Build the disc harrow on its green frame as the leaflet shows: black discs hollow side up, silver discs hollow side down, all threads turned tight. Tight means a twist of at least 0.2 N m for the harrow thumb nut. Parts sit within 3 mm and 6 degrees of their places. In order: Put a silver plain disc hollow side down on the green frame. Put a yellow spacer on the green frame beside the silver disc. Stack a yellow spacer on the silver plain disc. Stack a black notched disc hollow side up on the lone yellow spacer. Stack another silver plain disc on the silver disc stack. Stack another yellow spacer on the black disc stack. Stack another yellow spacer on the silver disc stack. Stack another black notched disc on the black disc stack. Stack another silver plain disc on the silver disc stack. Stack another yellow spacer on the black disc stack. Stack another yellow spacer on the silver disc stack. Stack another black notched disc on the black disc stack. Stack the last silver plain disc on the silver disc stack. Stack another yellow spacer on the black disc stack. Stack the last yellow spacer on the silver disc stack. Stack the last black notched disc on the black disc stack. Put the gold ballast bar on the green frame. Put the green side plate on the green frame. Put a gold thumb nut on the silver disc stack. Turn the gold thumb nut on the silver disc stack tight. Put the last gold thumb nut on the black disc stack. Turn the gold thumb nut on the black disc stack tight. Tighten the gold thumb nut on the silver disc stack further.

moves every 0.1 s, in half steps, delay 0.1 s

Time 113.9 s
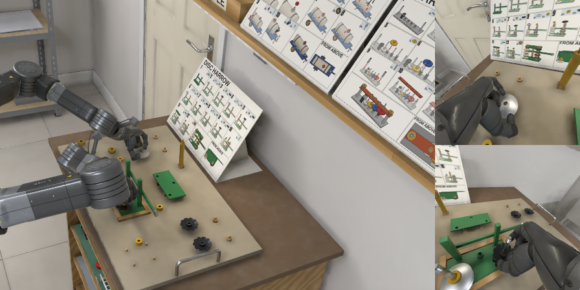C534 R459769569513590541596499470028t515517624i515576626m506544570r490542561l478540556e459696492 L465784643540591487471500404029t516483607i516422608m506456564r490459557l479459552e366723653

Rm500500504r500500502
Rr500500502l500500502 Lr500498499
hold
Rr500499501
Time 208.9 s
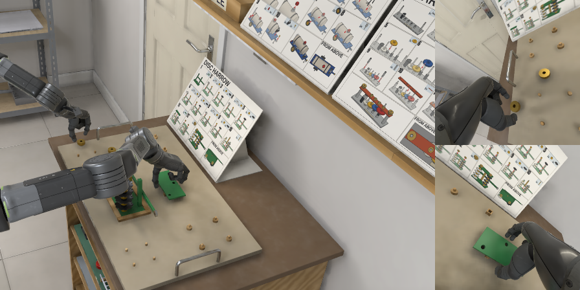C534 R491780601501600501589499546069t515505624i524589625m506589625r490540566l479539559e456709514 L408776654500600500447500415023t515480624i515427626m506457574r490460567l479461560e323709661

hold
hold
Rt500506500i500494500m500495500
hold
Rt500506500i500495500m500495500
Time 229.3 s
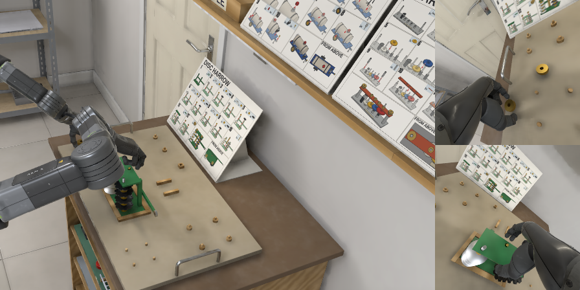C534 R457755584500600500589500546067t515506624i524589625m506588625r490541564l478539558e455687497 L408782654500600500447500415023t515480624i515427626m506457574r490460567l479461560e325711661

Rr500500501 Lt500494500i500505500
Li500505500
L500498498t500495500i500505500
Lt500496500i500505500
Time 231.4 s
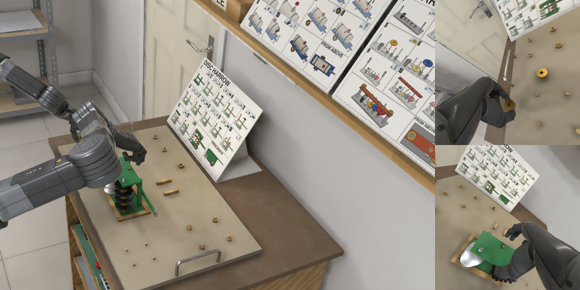C534 R457750584499600501589500546069t515505624i524589625m506589625r490541566l479539560e454684496 L409778653500600500447500415010t515471624i515436625m506457564r490459557l478460552e325709661

R554478433515524501500 L545440425500492500500e583454488
R556488428517530502500 L546444421500490502500m500499500r499499499e590456482
R555490431517532502500 L548446420500490500500e592454473
R552498434517532502500 L546450421500490500500
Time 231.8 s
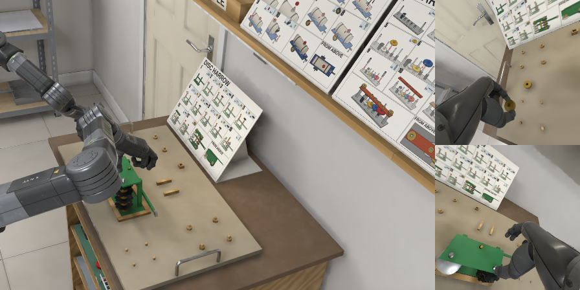C534 R467745572500599512596497529069t515505624i524589625m506589625r490541566l479539560e456684481 L419765637500600500452500412011t515471624i515436625m506455562r490458556l478459551e342699659

R551500438517532502500 L546450421500490500500
R549500439517530502500 L548450418500490500500
R549504439517530502500 L549454416500492500500e587462444
R550506436519532502500 L549456416500492500500e582464439
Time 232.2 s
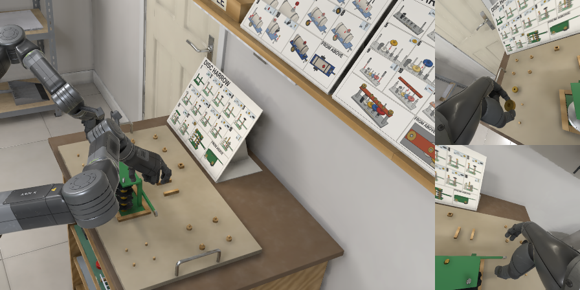C534 R479745559502597524600496505069t515505624i524589625m506589625r490541566l479539560e456689467 L429754620500600500459500409011t515471624i515436625m506455563r489457556l478459551e362691650

R549508439516530500500 L547462423500492500500e573470437
R545512441515528501500 L542468428500492500500
R541514449513524501500 L538476435500494500500
R538516454511520501500 L532484445498496499500
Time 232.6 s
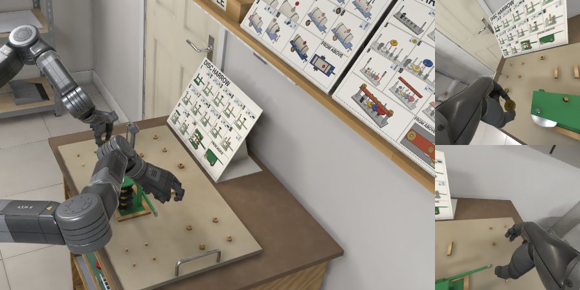C534 R490747545508593535598498482069t515505624i524589625m506589625r490541566l479539560e455694455 L439746603500600501465501406011t515471624i515436625m506455563r489457556l478459551e378684636

R530516464508514500500e494516475 L523496459
R519518475504510499500e496510484 L516506471
R509516487e500510492 L507510486500500500500
R502514493500502500500e501510494 L501510496
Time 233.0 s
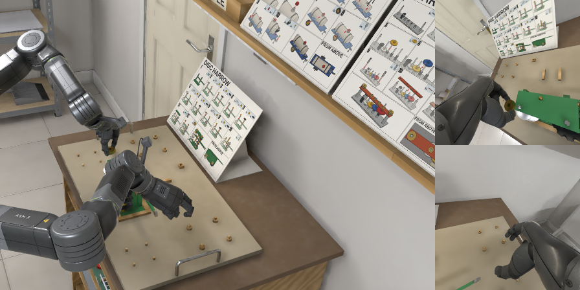C534 R497751537512591540596500471069t515505624i524589625m506589625r490541566l479539560e453698448 L445745593500600500467500406011t515471624i515436625m506455563r489457556l478459551e386684628

Re500502500 L498506500
L496504501
hold
L496498501
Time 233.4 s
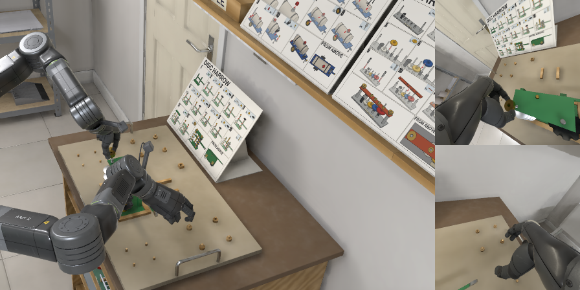C534 R498753536512591540595501470069t515505624i524589625m506589625r490541566l479539560e453699448 L446747592499600500467500406011t515471624i515436625m506455563r489457556l478459551e387685627

hold
R498498500
hold
hold
L498498500
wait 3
R497496503 L497498503
R495496505 L495498503
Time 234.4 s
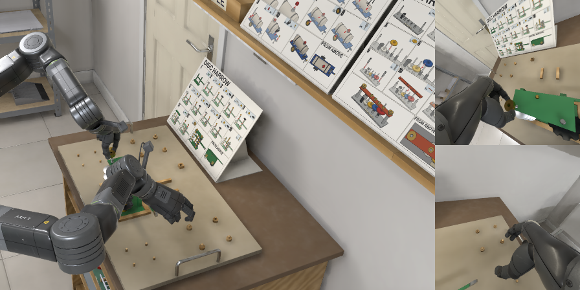C534 R498753536512591540595501470069t515505624i524589625m506589625r490541566l479539560e453699448 L446747592500600500467500406011t515471624i515436625m506455563r489457556l478459551e387685628

hold
hold
hold
hold
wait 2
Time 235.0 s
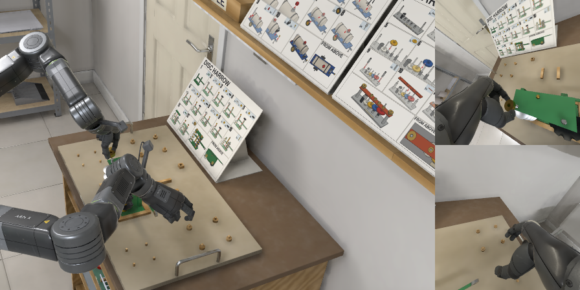C534 R498753537512591540595501470069t515505624i524589625m506589625r490541566l479539560e453699448 L445747593500600500467500406011t515471624i515436625m506455563r489457556l478459551e387685628

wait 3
L500502502
L503506503t501482494
L503506503
L500506502
L498508500
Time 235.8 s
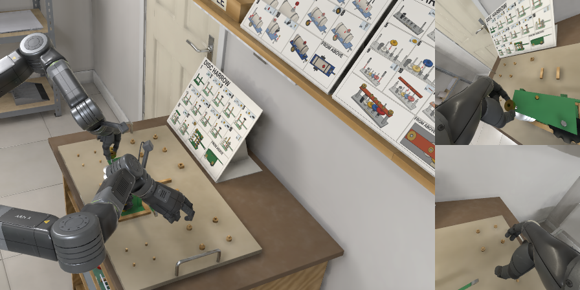C534 R498753537512591540595501470069t515505624i524589625m506589625r490541566l479539560e453699448 L446749593500600500467500406011t514471624i515436625m506455563r489457556l478459551e387686628

L496508501
L496508501
L498508500
L498506500
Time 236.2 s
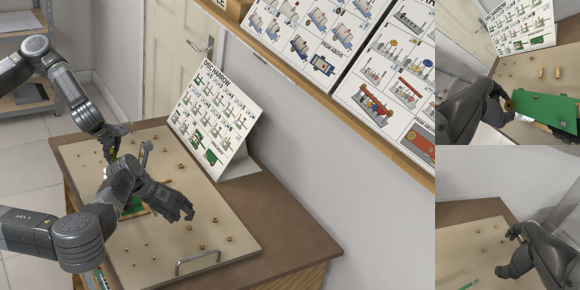C534 R498753537512591540595501470069t515505624i524589625m506589625r490541566l479539560e453699448 L446751593500600500467500406011t514471624i515436625m506455563r489457556l478459551e388687628

hold
hold
hold
L496498501500546500500
